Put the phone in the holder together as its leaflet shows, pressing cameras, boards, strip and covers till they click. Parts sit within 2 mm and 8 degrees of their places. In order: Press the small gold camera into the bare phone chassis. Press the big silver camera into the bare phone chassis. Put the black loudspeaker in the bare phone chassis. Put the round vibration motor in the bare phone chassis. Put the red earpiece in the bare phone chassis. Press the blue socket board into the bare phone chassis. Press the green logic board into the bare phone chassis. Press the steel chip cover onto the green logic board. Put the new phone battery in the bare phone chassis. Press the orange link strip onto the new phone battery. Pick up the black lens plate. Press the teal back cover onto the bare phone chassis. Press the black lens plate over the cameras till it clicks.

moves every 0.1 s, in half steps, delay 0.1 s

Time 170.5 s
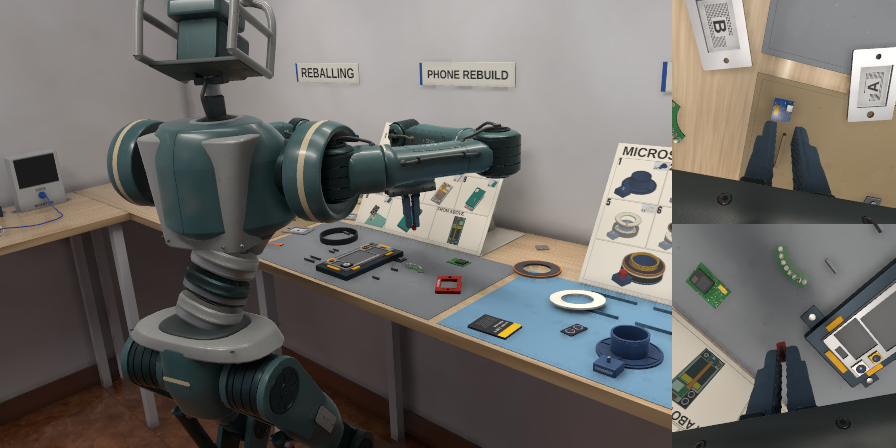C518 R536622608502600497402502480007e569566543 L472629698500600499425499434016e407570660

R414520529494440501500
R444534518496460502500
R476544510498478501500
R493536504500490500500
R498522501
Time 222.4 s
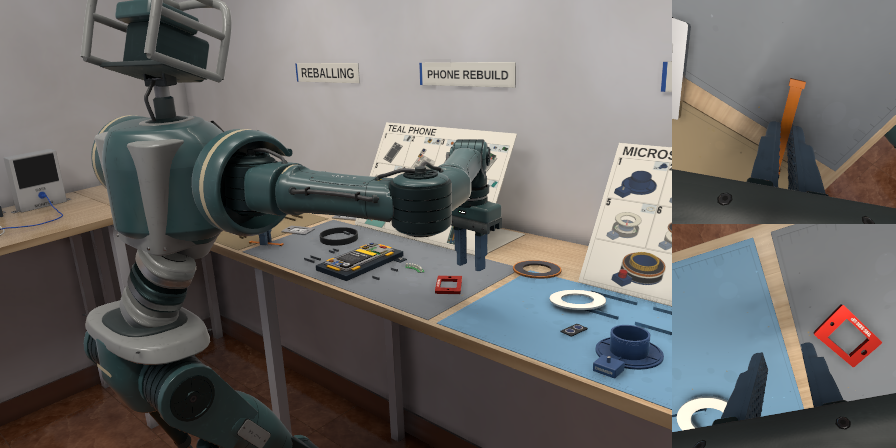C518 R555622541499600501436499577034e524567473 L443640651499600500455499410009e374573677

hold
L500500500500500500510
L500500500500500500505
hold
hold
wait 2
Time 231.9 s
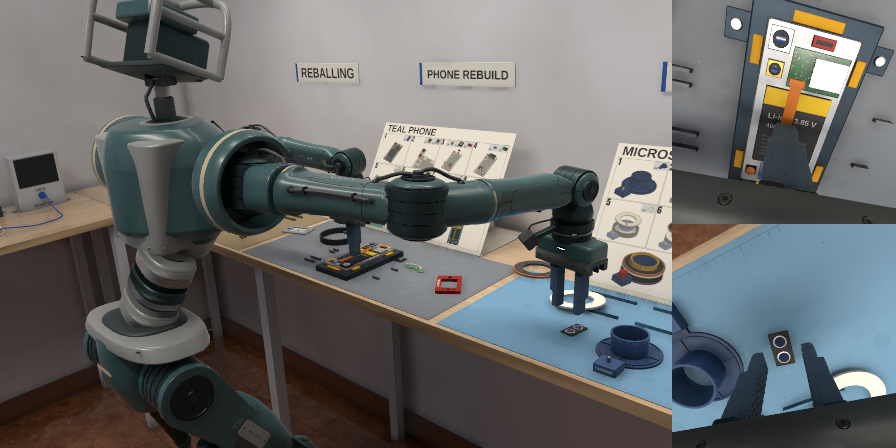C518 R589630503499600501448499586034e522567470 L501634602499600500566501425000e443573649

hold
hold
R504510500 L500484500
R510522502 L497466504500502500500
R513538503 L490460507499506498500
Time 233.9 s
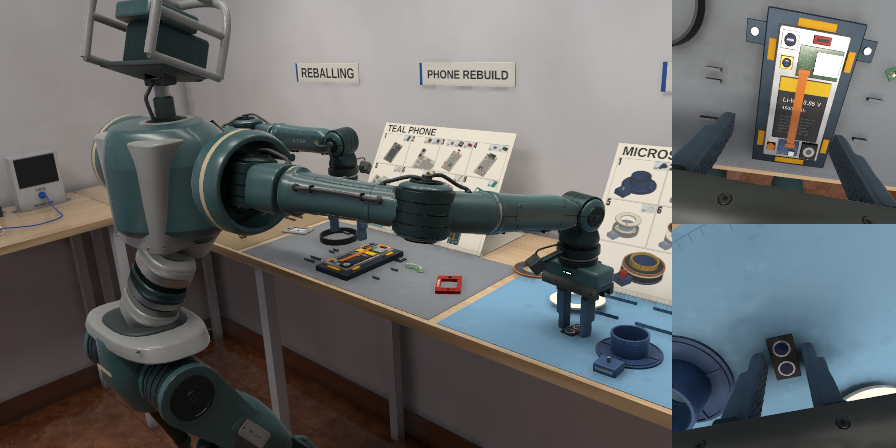C518 R593641503499600501449499586034e525570475 L498623605499600500560501420091e440567653

R498498501
hold
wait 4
R500498500500500500466
hold
R500500500
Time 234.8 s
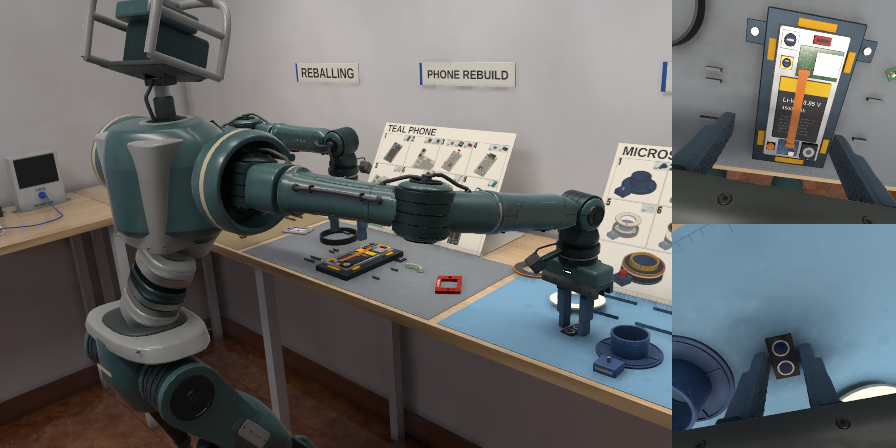C518 R593640503499600501449499586026e525570474 L498623605499600500560501420091e440567653

hold
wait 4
R500502500500500500510
R500502500500500500505
hold
hold
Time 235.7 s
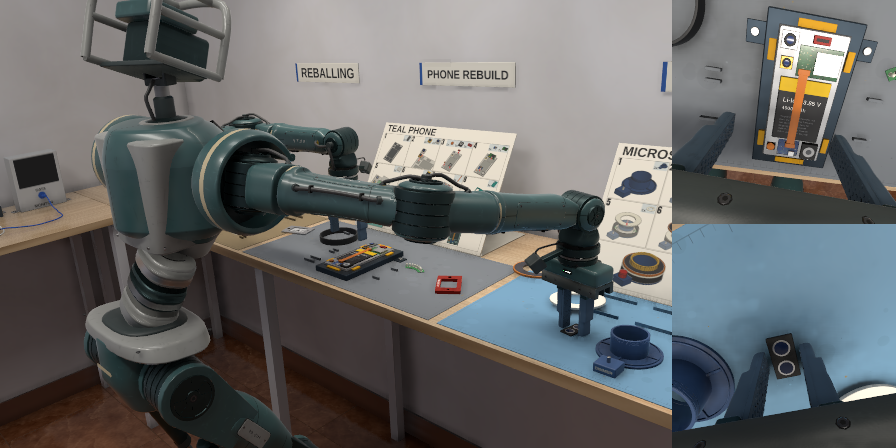C518 R592641503499600501449499586031e525570474 L498623605499600500560501420091e440567653

hold
hold
R500500500500500500472
hold
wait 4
R500482500
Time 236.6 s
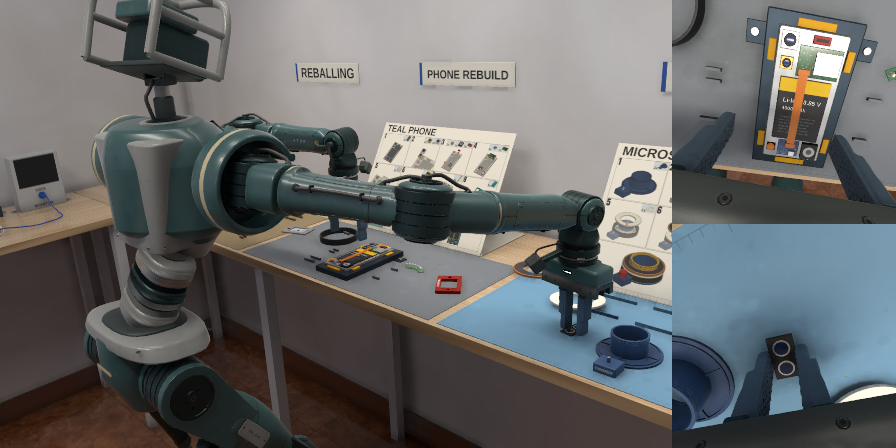C518 R592641503499600501449499586023e525570474 L498623605499600500560501420091e440567653

R500460500
R497438513500498500500
R494428529500496500500
R489438563500492500500
R484458595500488500500
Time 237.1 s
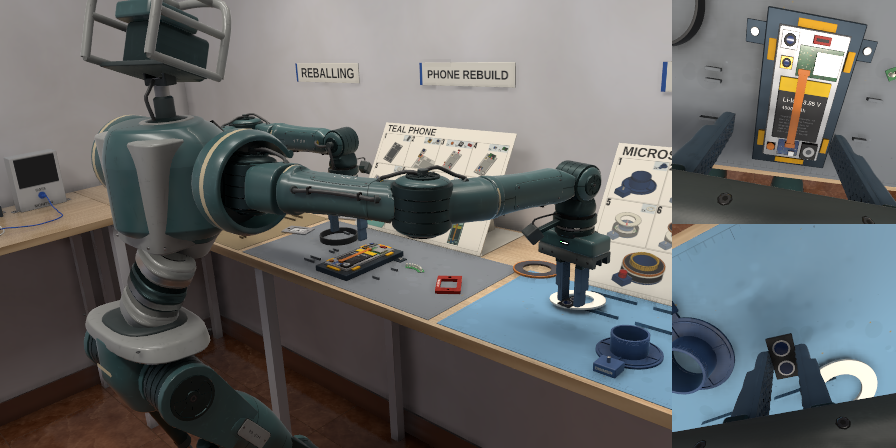C518 R592627508500600501447499585023e524568474 L498623605499600501560501420091e440567653

R481478612498486501500e526492543
R480494614498488501500
R481498607500490500500
R481500594502490499500
R485502574502492499500
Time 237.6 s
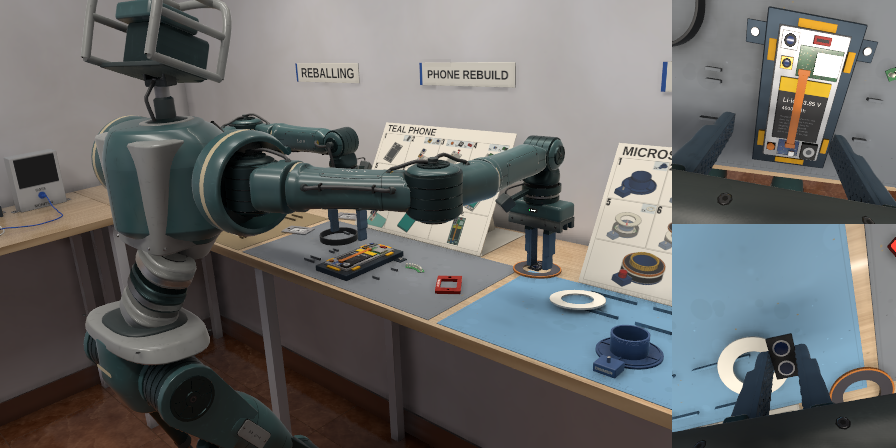C518 R586622537499600500437499578023e531567485 L498623605499600501560501420091e440567653

R490502556
R493500537501498502500
R496500520
R499500507
hold
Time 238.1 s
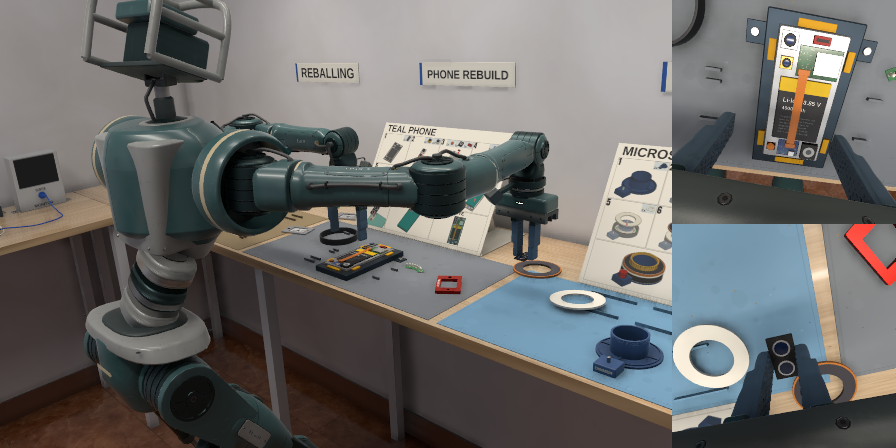C518 R584623549499600501435499576023e533567493 L498623605499600501560501420091e440567653

hold
B500502496
B499507484
B498515467
B497522452
B497527441
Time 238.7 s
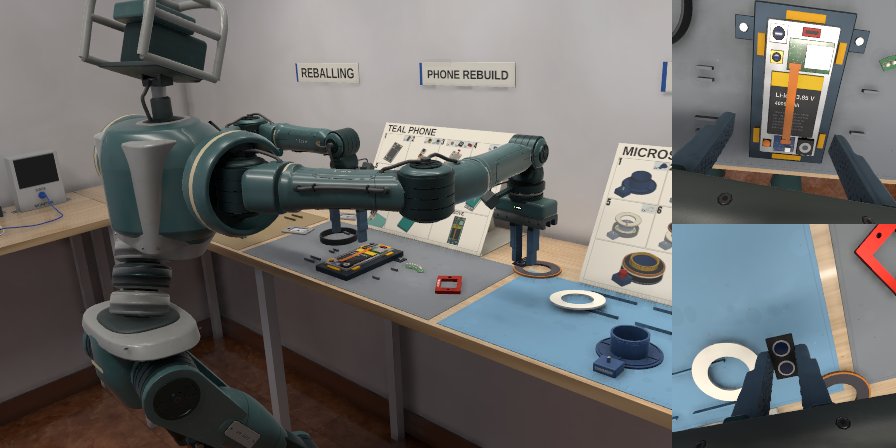C518 R581623540499600501440498580023e528567490 L498623601499600501554501416091e443567653

B497530435
B497530434
B497528438
B498524448
B498518461
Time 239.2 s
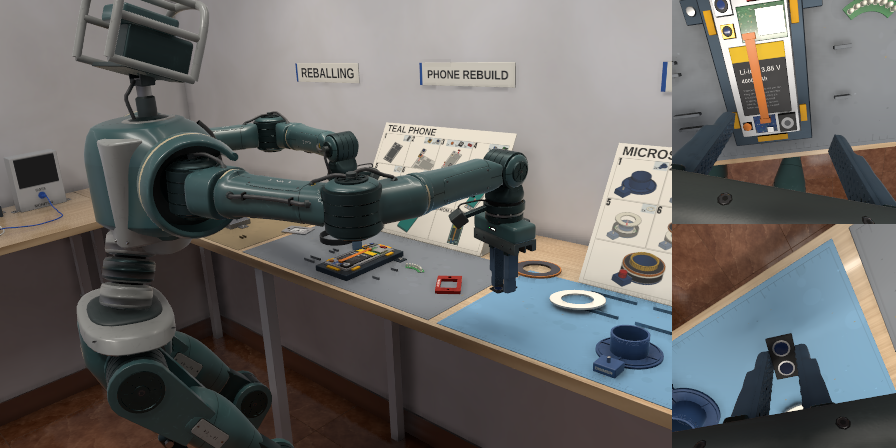C518 R562623511499600501461498592023e500567475 L497623591499600501533501406091e456567654

B499510477
L500500500
hold
hold
hold
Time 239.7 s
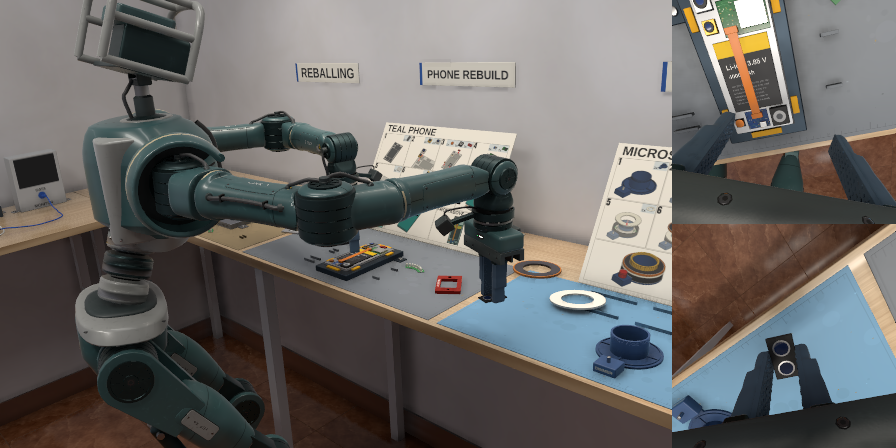C518 R557623505499600501466498594023e490567472 L496623588499600501527501404091e460567654

hold
hold
L495500518500502500500
L489500541
L483500569500506500500
L477500589500508500500
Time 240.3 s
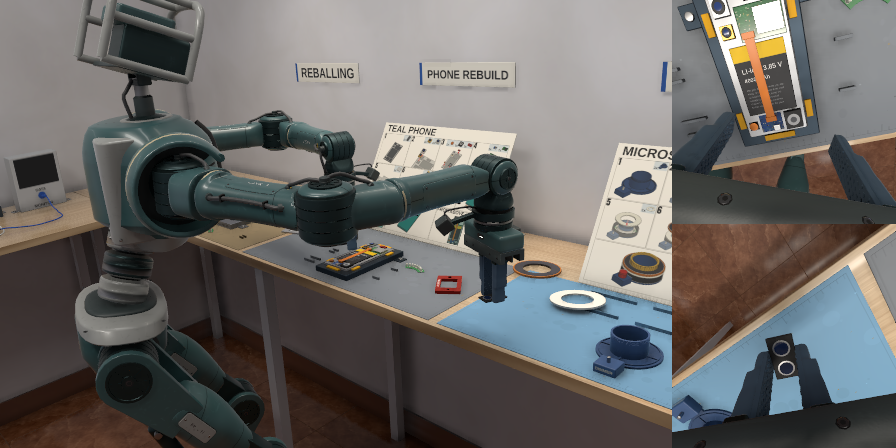C518 R557623505499600501466498594023e490567472 L495623593499600501527501404091e458567658

L471500608500510500500
L467500619500514500500
L465500624500516500500
L466500626501516502500
L466500626501516502500
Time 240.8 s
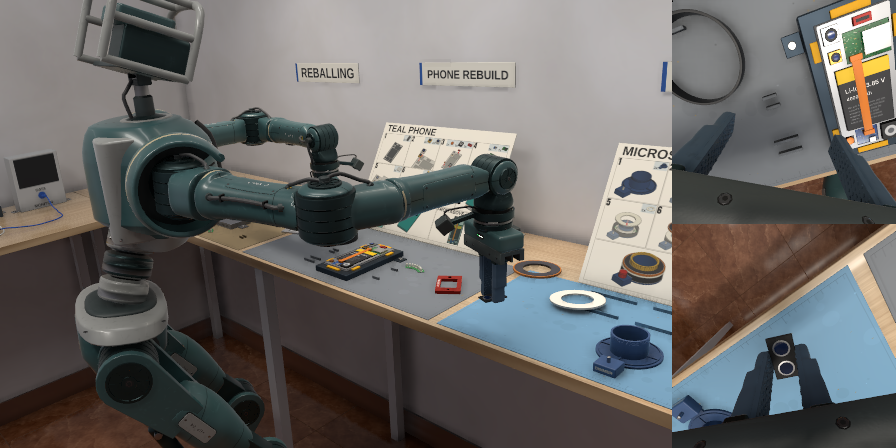C518 R557623505499600501466498594023e490567472 L486623626500600500514500401091e441567682

L465500624501518502500
L465498624500520500500
L466498626502520499500
L466500626503520501500e412490534
L465500624501520502500
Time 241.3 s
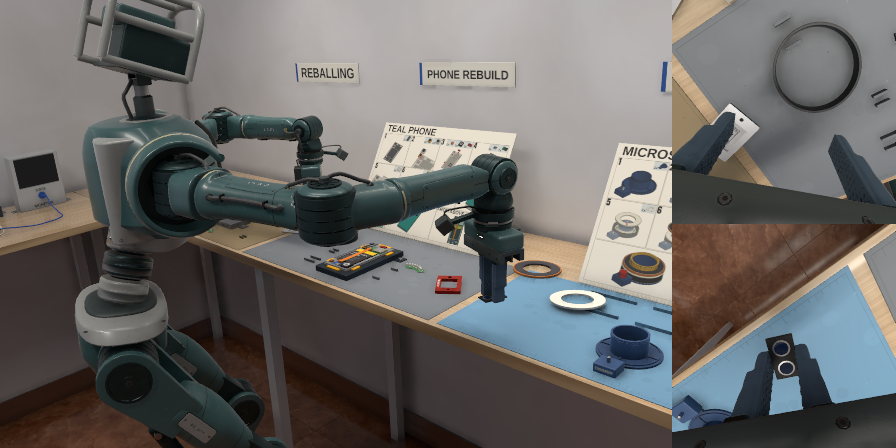C518 R557623505499600501466498594023e490567472 L478623656500600500498500400091e415567698

L467500623500520500500
L466500626500522500500
L466500626500522500500
L465500624502520499500
L465500624502520499500
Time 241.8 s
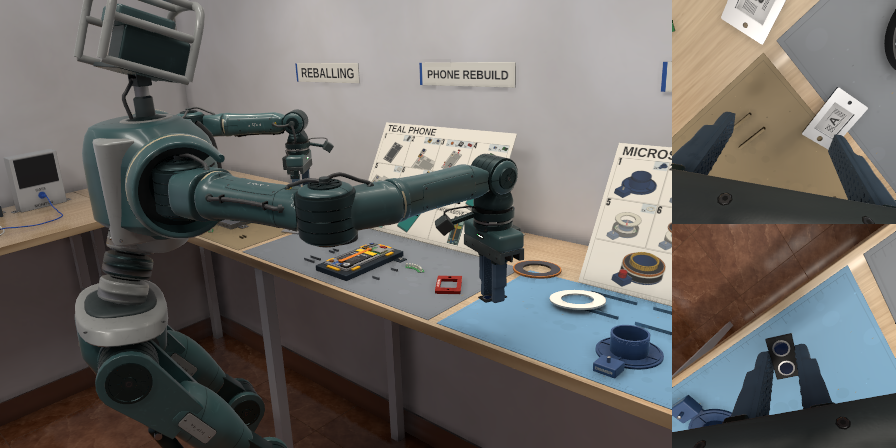C518 R557623505499600501466498594023e490567472 L468623694499600499477499403091e395567703

L465500624500520500500
L465500624501518502500e483492502
L465500624503516501500
L467498623502516499500
L466502621500516500500
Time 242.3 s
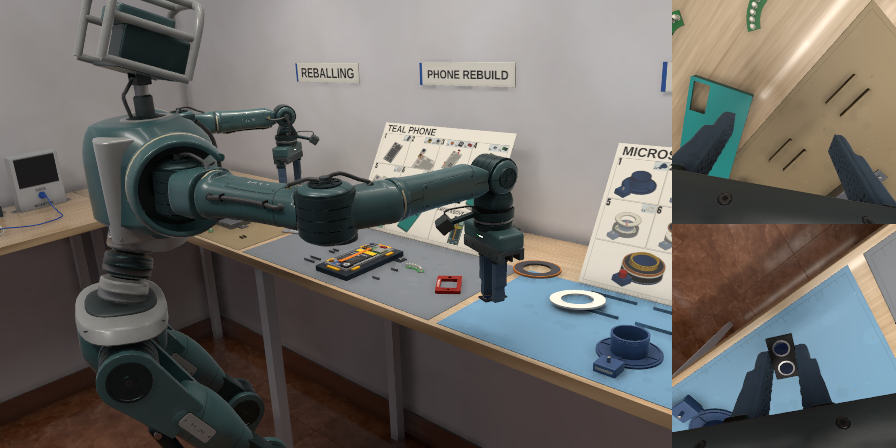C518 R557623505499600501466498594023e490567472 L458623728499600499461499408091e388566703

L470506611500512500500
L475510595502510499500
L483522566
L491534540502504499500
L498530519
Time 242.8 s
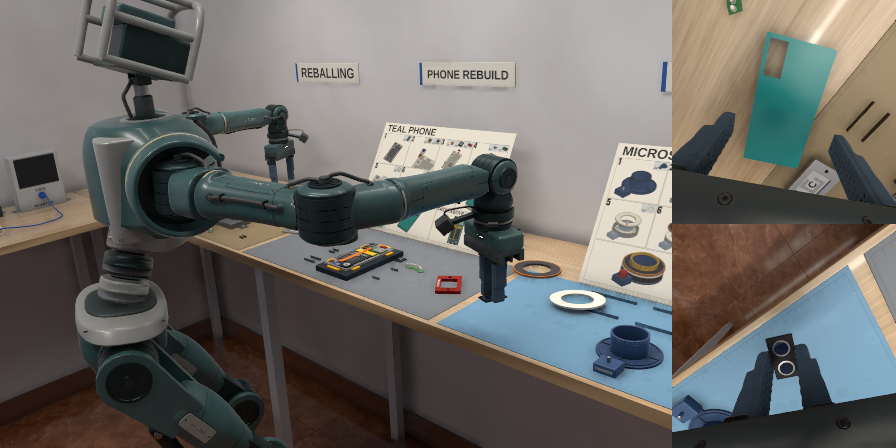C518 R557623505499600501466499594023e490567472 L451625752500600498454498411091e396567703

L503520505
hold
hold
L502500499
hold
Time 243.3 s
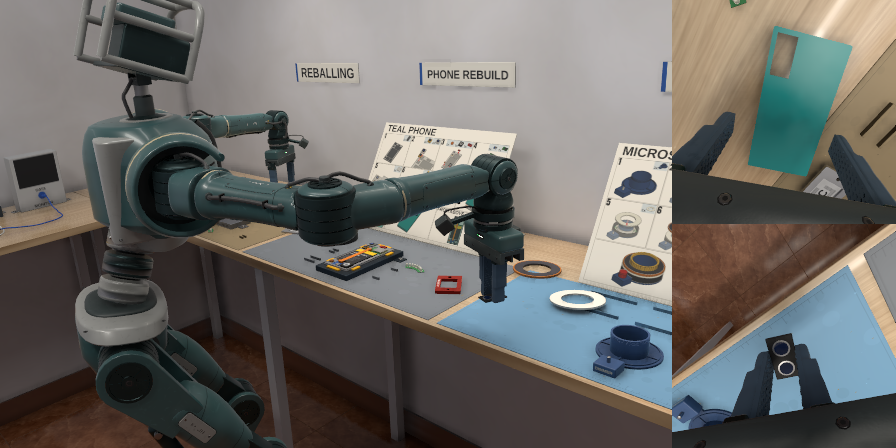C518 R557623505499600501466499594023e490567472 L451630755500600499453499412091e398569702

L501502497
L503518492
L503534487
L503546487
L505546491
L502534495
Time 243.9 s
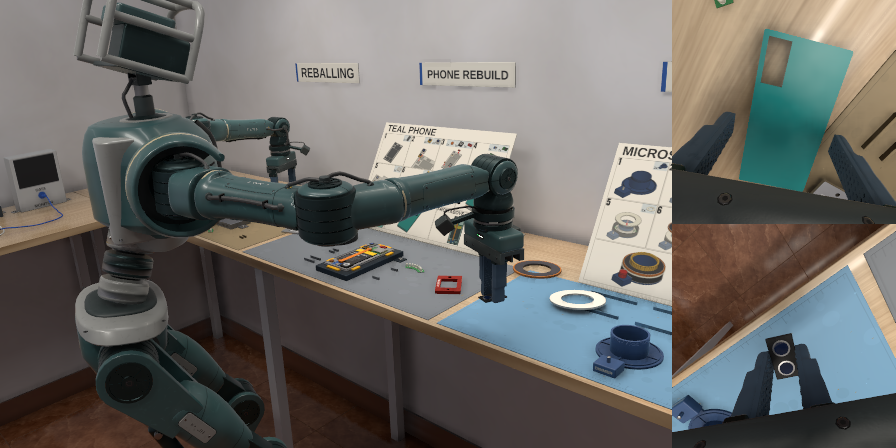C518 R557623505499600501466498594023e490567472 L452635753500600499453499412091e397571702

L499518498501500502500
L500506500
hold
hold
L500500500
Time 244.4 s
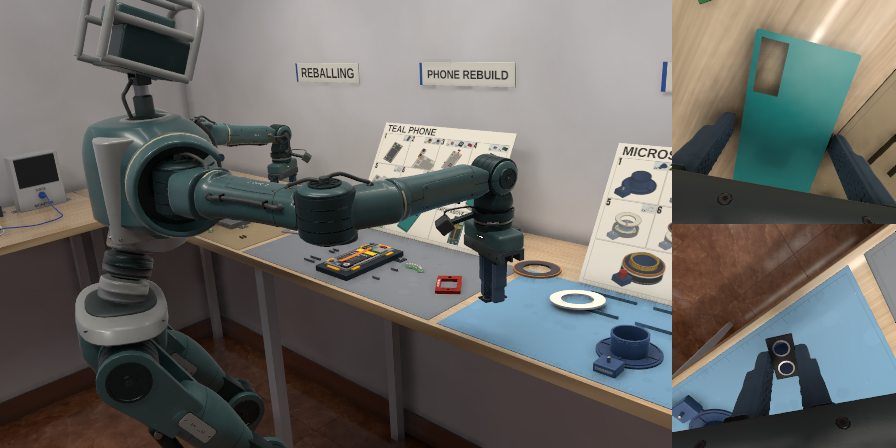C518 R557623505499600501466498594023e490567472 L452641752499600499453499412091e398573702

L499496498
L499494498
hold
hold
L501500502500500500460
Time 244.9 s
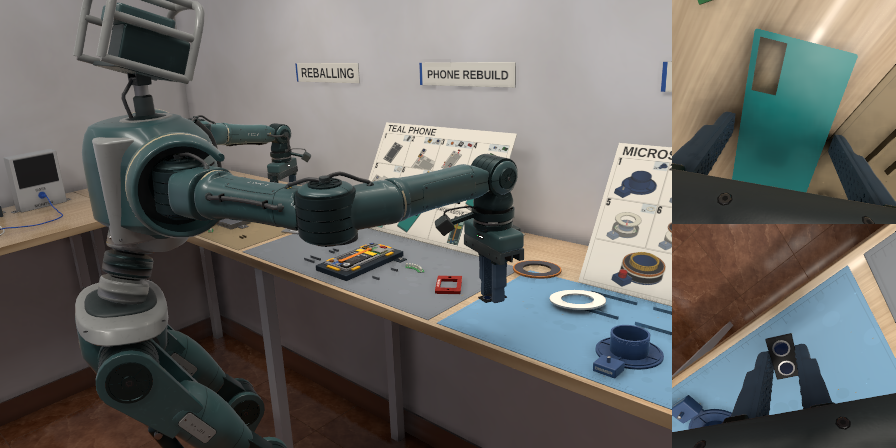C518 R557623505499600501466498594023e490567472 L452640751499600499453499412091e397572702

L500500500500500500460
L500500500500500500460
L500500500500500500460
L500500500500500500490
L500500500500500500490
L500500500500500500490
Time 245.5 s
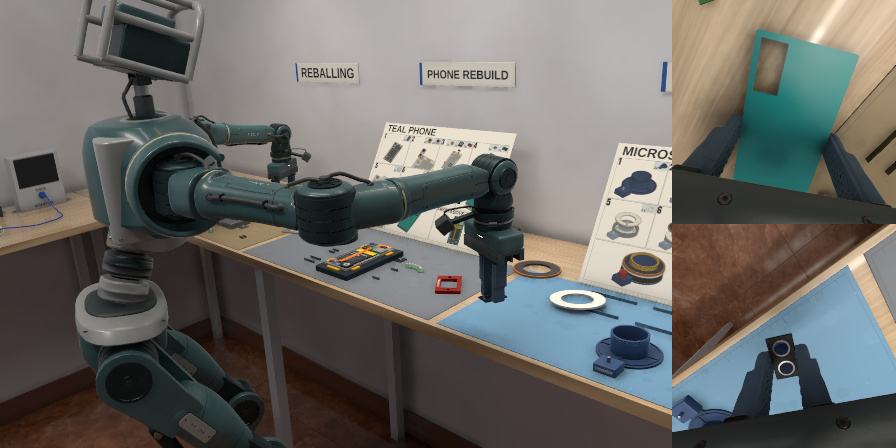C518 R557623505499600501466499594023e490567472 L452640752499600499453499412076e397572702

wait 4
R497500517500498500500 L500480500
R496500538500496500500 L501458497
R492500562500494500500 L505436484499494498500
R490500579500494500500 L513426463500490500500
R488498597500492500500 L526440430500484500500
R486498607500490500500 L536464400498480501500
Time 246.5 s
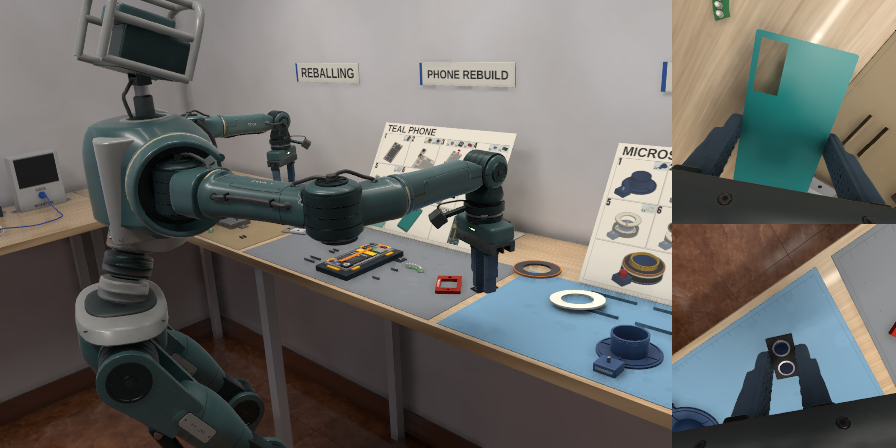C518 R556623518499600501463499593023e493567476 L453627748500600499456499410076e393568703

R484500613500490500500 L541484384498478501500e486490503
R486500612500492500500 L544496380498476501500e498492501
R488500602500492500500 L543502379498472501500e511498499
R489500590500492500500 L545502378498470501500e520500499
R491498571502494499500 L545500378500470500500
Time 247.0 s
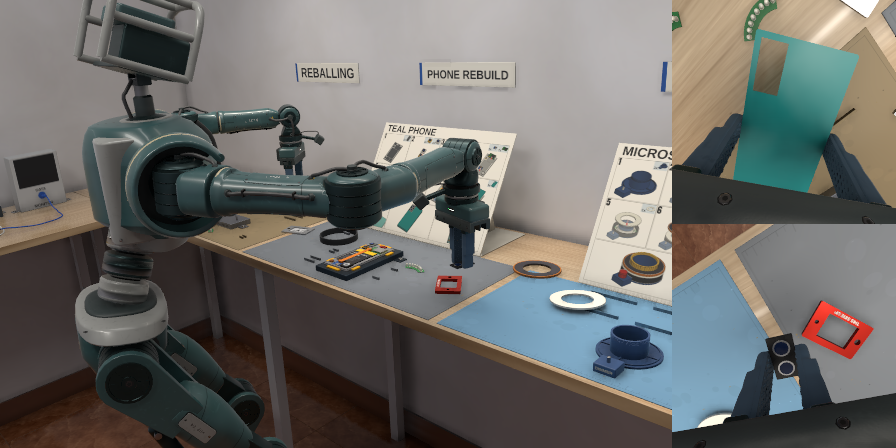C518 R552623545499600501456499590023e501568492 L463622721499600500474500403076e390566703

R493498555502496499500 L545500378500468500500
R496500533500496500500 L545502378498468501500
R498500519 L543502379498466501500
R499500507 L543500379500466500500
Re499500498 L543500379499466498500e573496480
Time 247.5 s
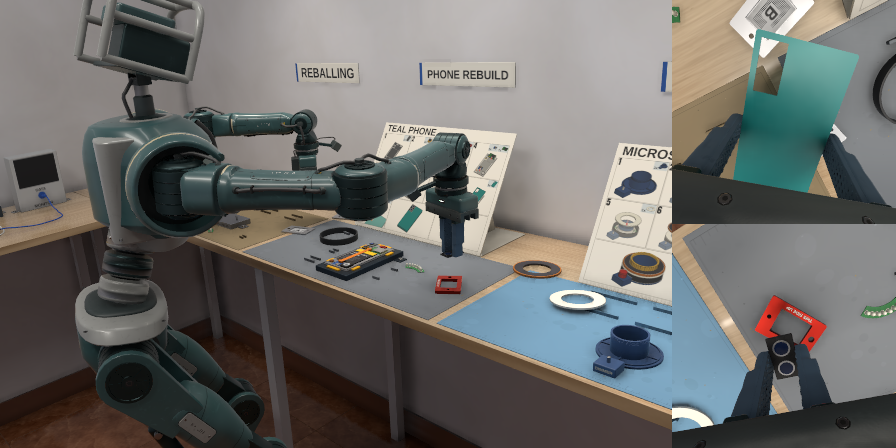C518 R550622560499600501451499587023e504568501 L474623687498600500503500400076e403567702

L543500379499466498500
L543500379498466501500
L543500379498468501500
L543500379500470500500
R500500500 L541500380500470500500
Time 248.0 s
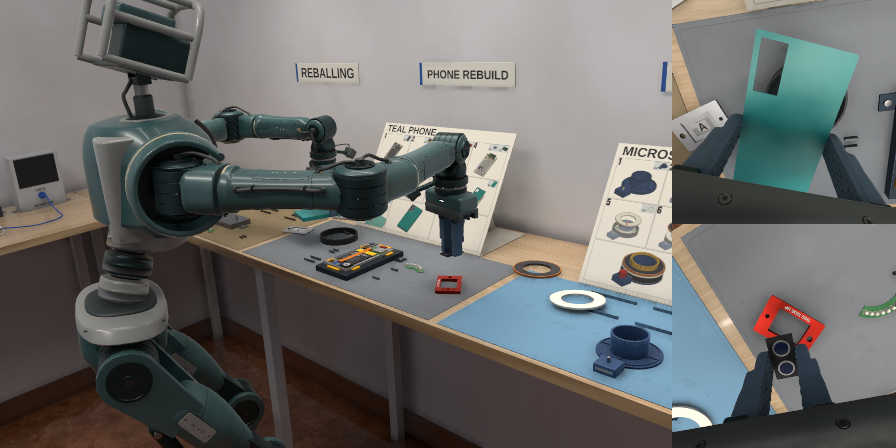C518 R550622561499600501451499587023e504568501 L487623651498600500537501407076e426567693

L541500380499472498500e582496435
L544500380499474498500
L542500381500478500500
L538508392500482500500
L531520409499484498500
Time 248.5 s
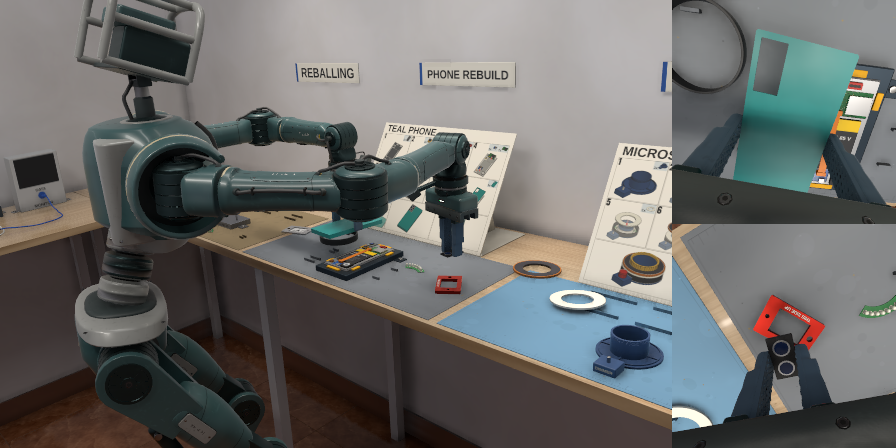C518 R550622561499600501451499587023e504568501 L498623618498600501559502419076e449567673

L518534442499490498500
L509544473500494500500
L505536493
L502522499
hold
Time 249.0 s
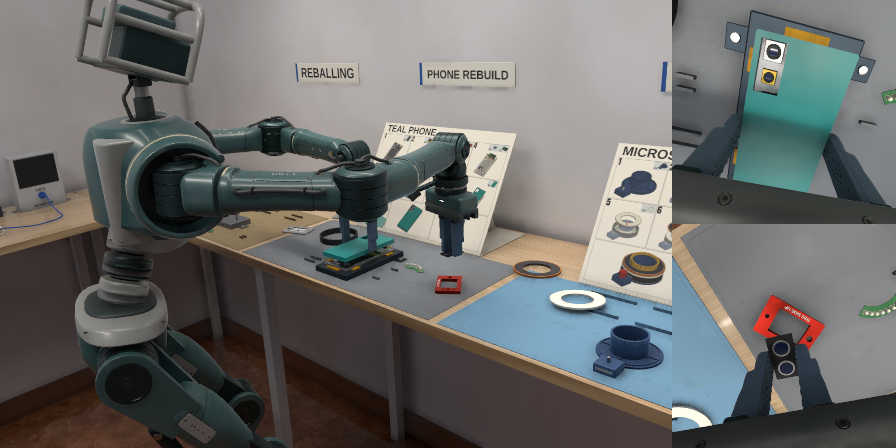C518 R550622561499600501451499587023e504568501 L503631604498600501566502425076e456572661

hold
hold
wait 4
L500508500
L500514500502500499500
L500514500
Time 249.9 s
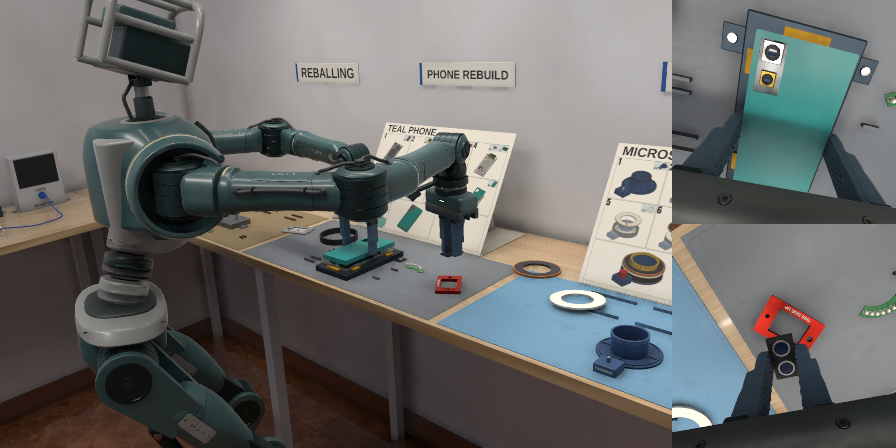C518 R550622561499600501451499587023e504568501 L503633604499600501566502425076e456572661

L500510500
L498506501
L500504500
L500504500
hold
hold
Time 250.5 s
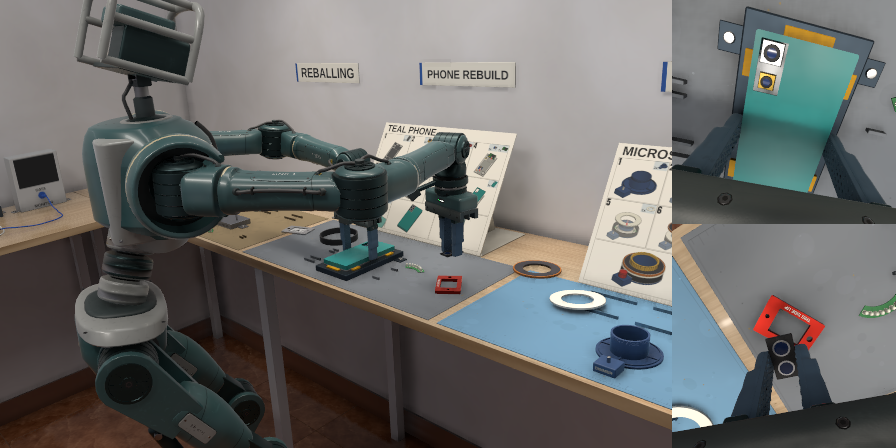C518 R550622561499600501451499587023e504568501 L503635604499600502566502425076e456573661

L498510501501500502500
L498518501
L496524500
L494532501499500503500
L494538501500500504500
L492544502500500504500
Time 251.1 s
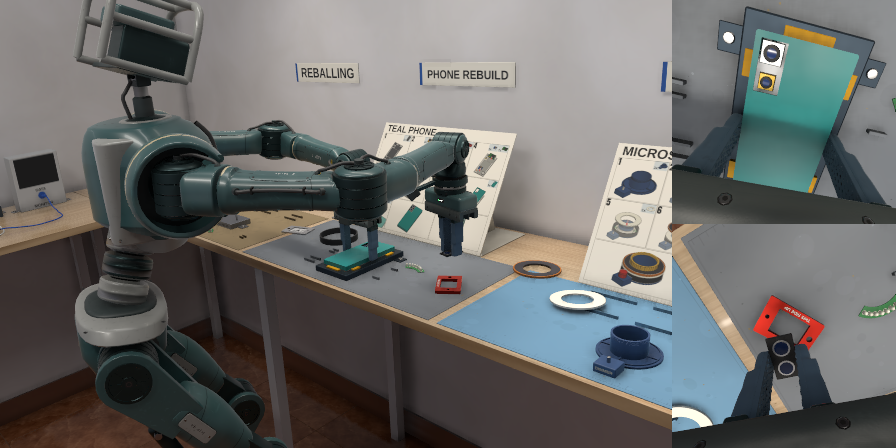C518 R550622561499600501451499587023e504568501 L503636604499600502566502425076e456574661

hold
hold
hold
hold
L496518502502500504500
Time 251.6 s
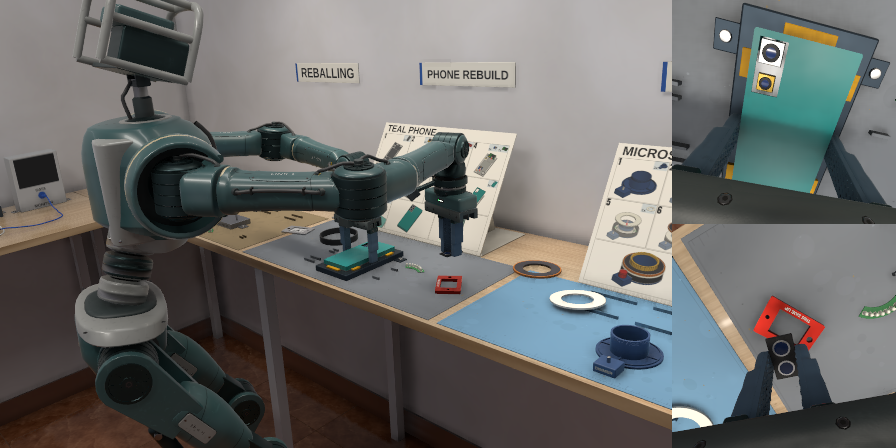C518 R550622561499600501451499587023e504569501 L503637604499600501566501425077e456575661

L498504501501500502500
L498500501
L498500501503500501510
L500500500503500501508
hold
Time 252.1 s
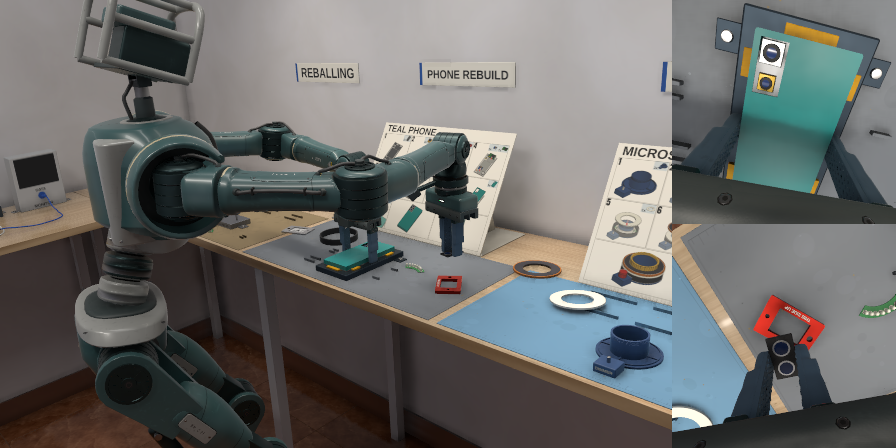C518 R550622561499600501451499587023e504569501 L503637604499600502566502424078e456574661

hold
hold
L500502500
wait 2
R490500516 L500484500
R476500534500498500500e502496513 L497464504
R460500555500494500500e505494524 L481444516
R448502572500494500500 L462438532498498501500
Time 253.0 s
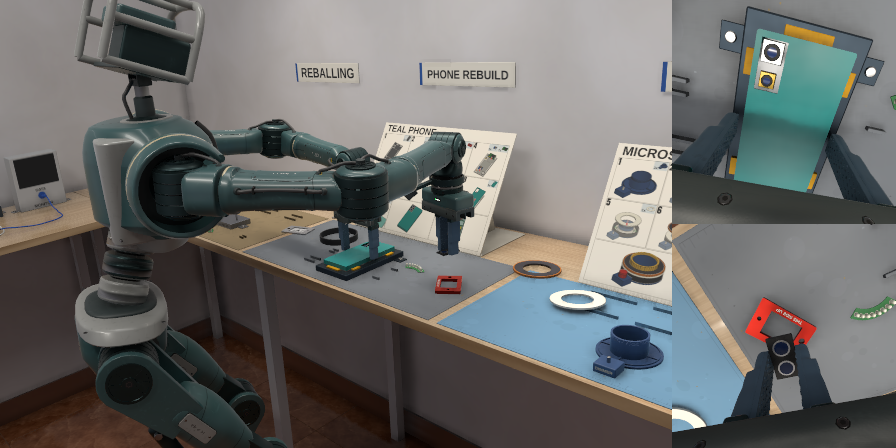C518 R548622563499600501451499587023e504568503 L503634604499600503566503425085e456572661

R439502588500492500500 L439454552
R433498600500488500500 L418474569499498498500
R428500602500488500500 L406492577499496498500
R428502602500488500500 L407500579498496501500
R429502600500488500500 L407502579499496503500
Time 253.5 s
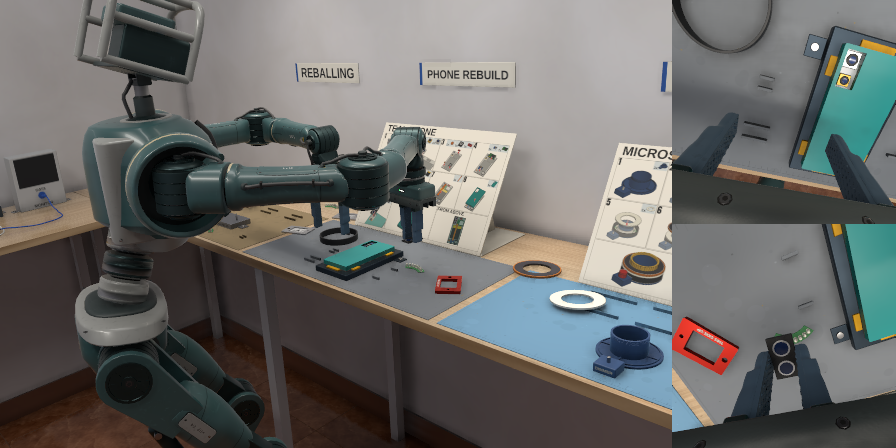C518 R530622588499600500443499582023e506568517 L485623619500600501567501426085e442567680

R430502599501488502500 L407502579
R436506592501490502500 L415502571501496502500
R445514578500492500500 L424502564
R463528552 L441500551
R479536530502498499500 L454500538
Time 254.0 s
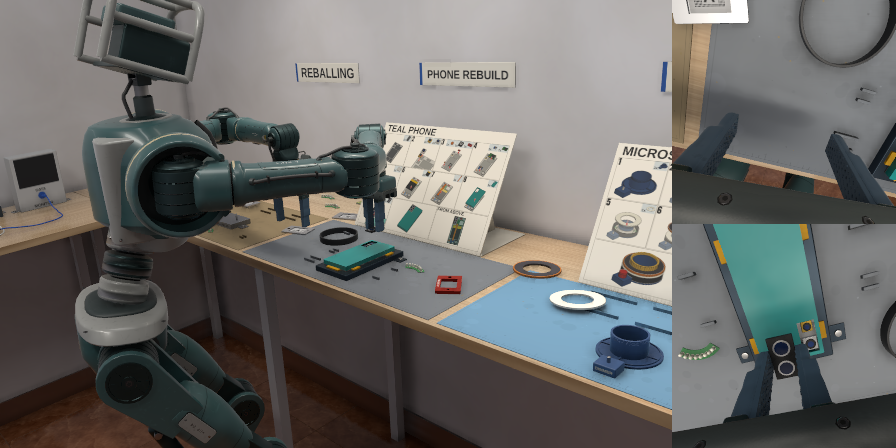C518 R512624614498600500435499576023e503569539 L462623639499600501570501428085e416568698

R493532512 L471502523500498500500
R499520503 L485502514
R502510499
L498500501
hold
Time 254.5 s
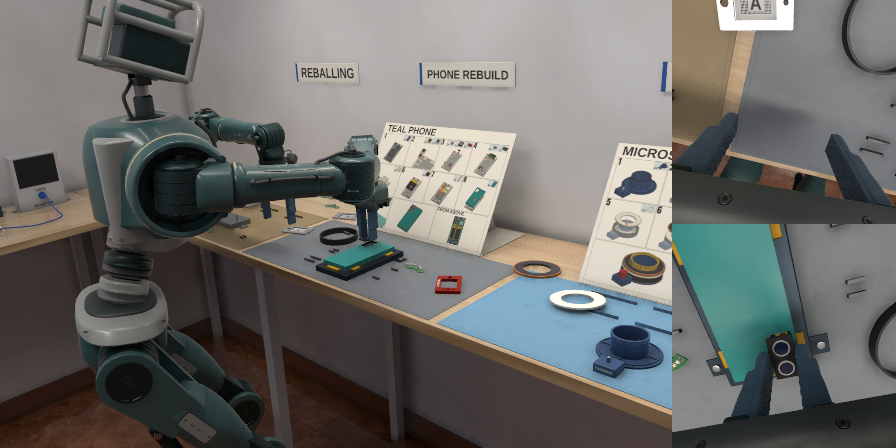C518 R510631618499600500434499575023e501572543 L454623645500600500570501429085e405568701

hold
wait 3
R501508502500498500500
R499514503500496500500
R499514503
R501510502
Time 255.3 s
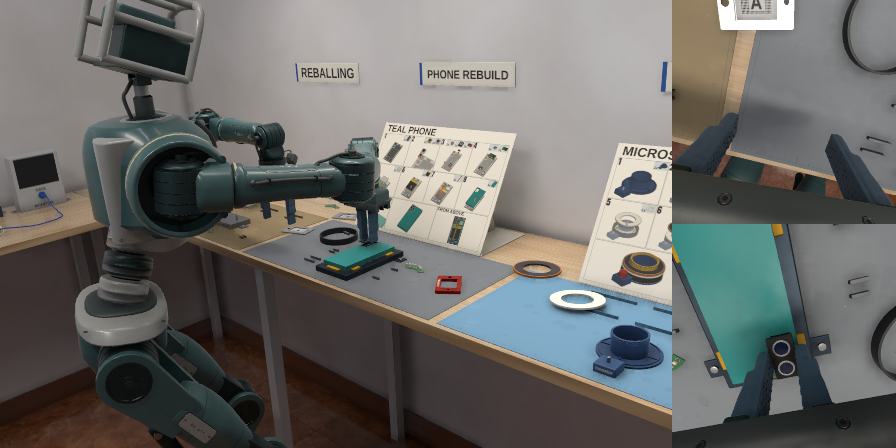C518 R510632618499600500433499575023e501573543 L454623645499600501570501429085e405568701

R500508500
R500506500
hold
hold
R499508498
R499514498
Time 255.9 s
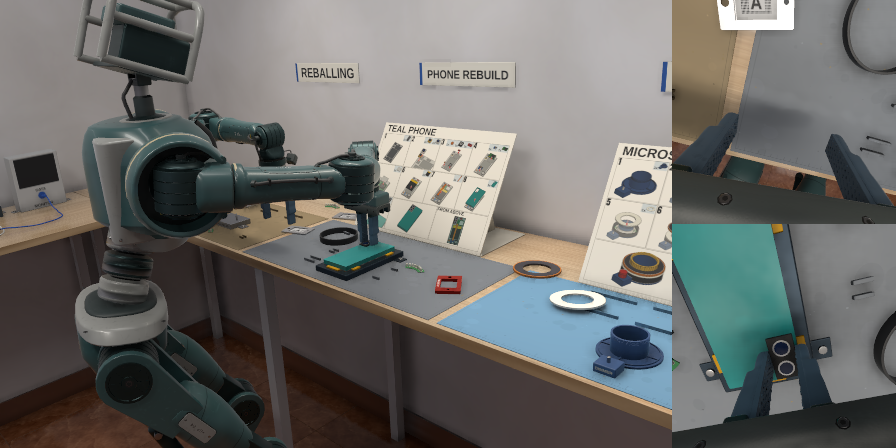C518 R510634618499600500433499574023e501574543 L454623645499600501570501429085e405568701

R498520496498500501500
R498528496
R497534495496500502500
R497538495
R497538495497500504500
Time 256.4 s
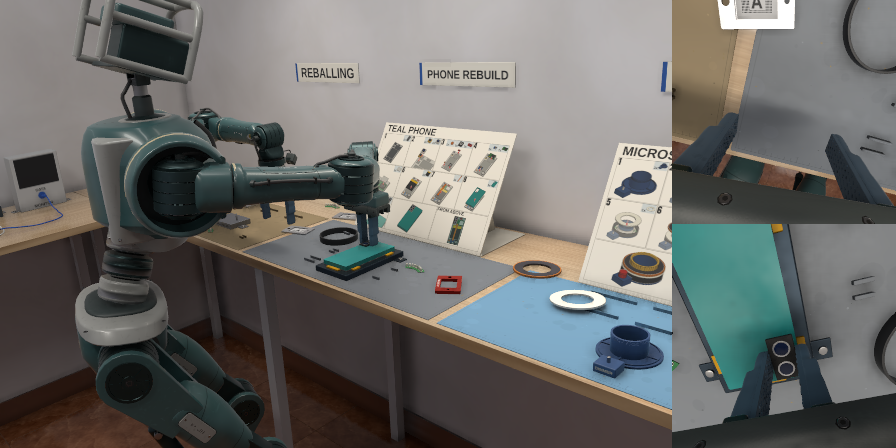C518 R510634618499600501433499574023e501574543 L454623645500600501570501429085e405568701

hold
hold
R498520496498500501500
R499504498
R500500500500500500500
R500500500500500500510
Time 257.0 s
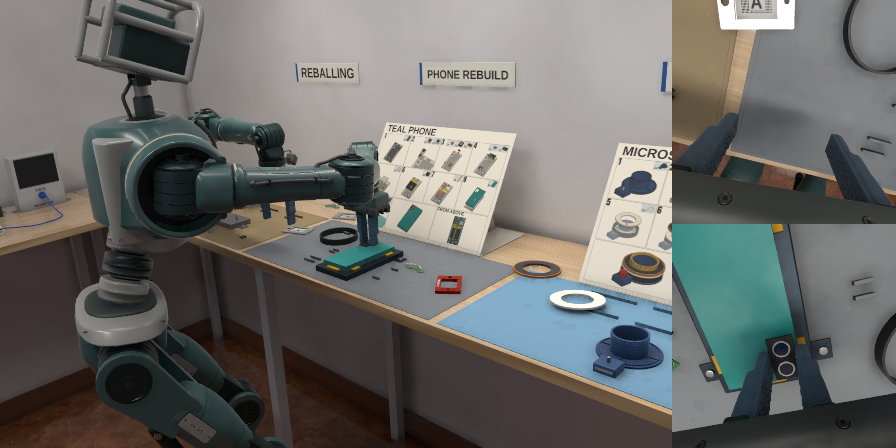C518 R510634618499600500433499574023e501574543 L454623645499600501570501429085e405568701

R500500500500500500506
hold
hold
hold
hold
R500490500
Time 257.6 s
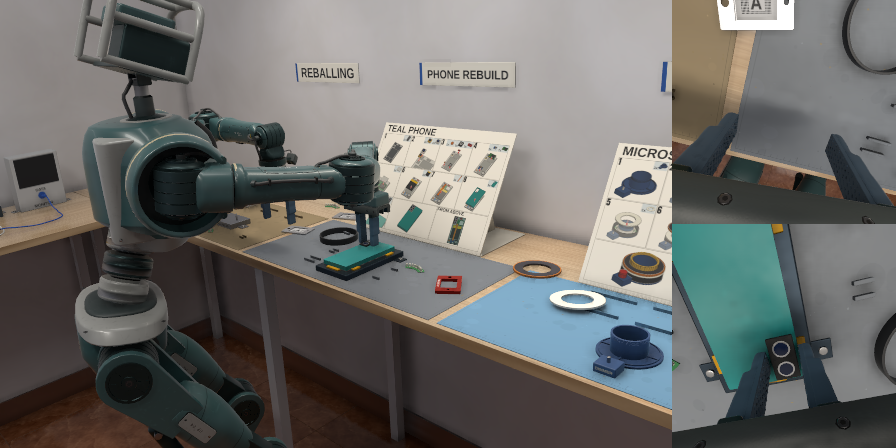C518 R510634618499600500433499574029e501574543 L454623645499600501570501429085e405568701

R500482500
R500486500
hold
hold
R500500500498500501478
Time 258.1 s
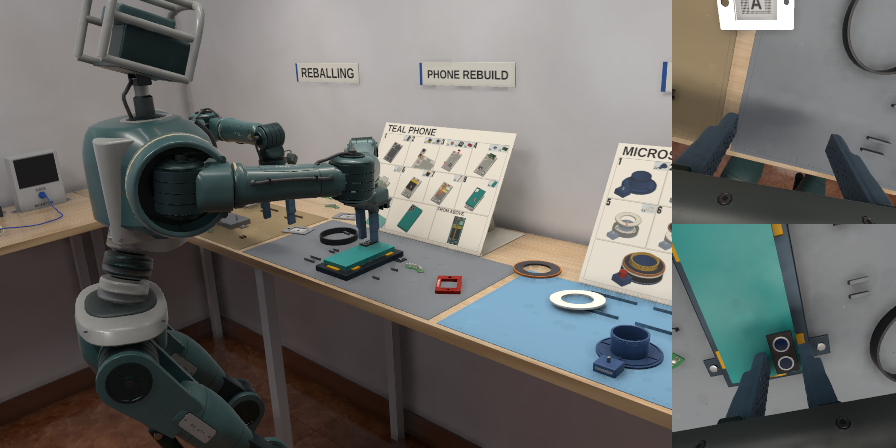C518 R510632618499600500433499574029e501573543 L454623645499600501570501429085e405568701

hold
hold
hold
hold
hold
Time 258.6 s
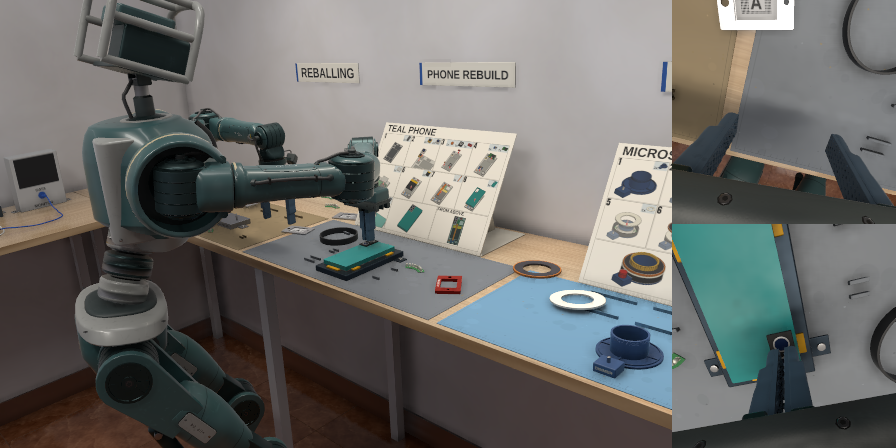C518 R510632618499600500433500574003e501573543 L454623645499600501570501429085e405568701

hold
R500506500
R500512500
R499520498
R498524496499500503500
R498530496
R497540495497500504500
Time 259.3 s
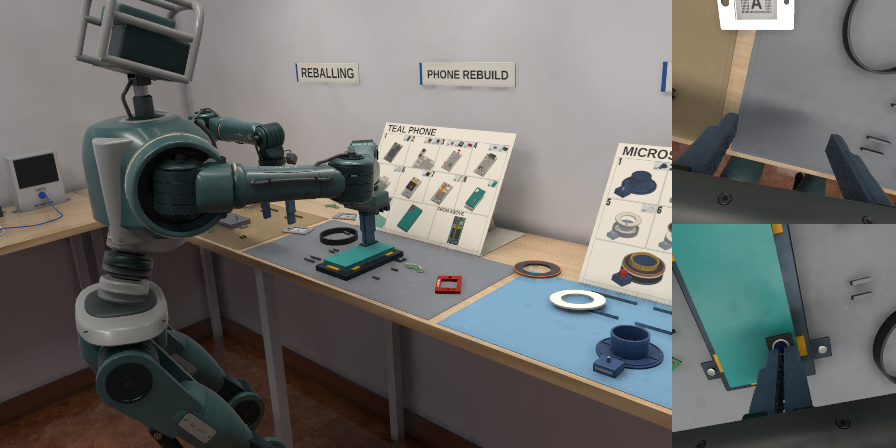C518 R510633618499600500433499574003e501574543 L454623645500600501570501429085e405567701

R496546493
R496548493495500503500
R496550493
R496544493
R498524496499500503500
